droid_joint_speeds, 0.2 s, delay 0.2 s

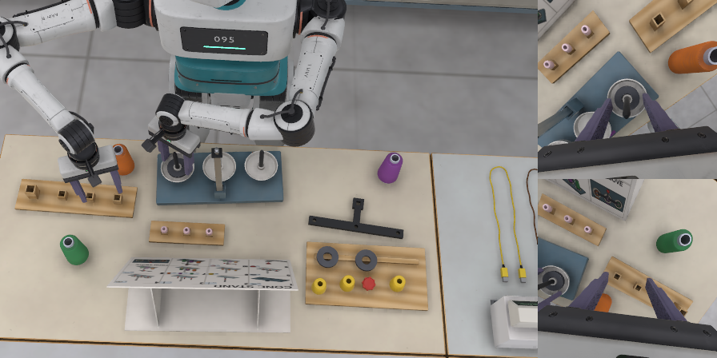R joints 105 65 -110 113 -89 77 -152, 432 -303 128, 8 3 -100, 33 -94 0, 80. L joints 90 -9 -102 95 -95 77 -104, 312 -126 72, 6 -3 -100, -49 -87 0, 66. Torso joints 355. Base. Camera 1084 93 1677, -42 2 -91, -4 100 4

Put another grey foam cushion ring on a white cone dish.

[0.01, 0.00, 0.00, -0.01, 0.01, 0.01, -0.01, 0.37, 0.35, 0.35, 0.34, 0.59, 0.27, 0.26, 0.29, 0.49, -0.004, 0.000, 0.000, 0.00]
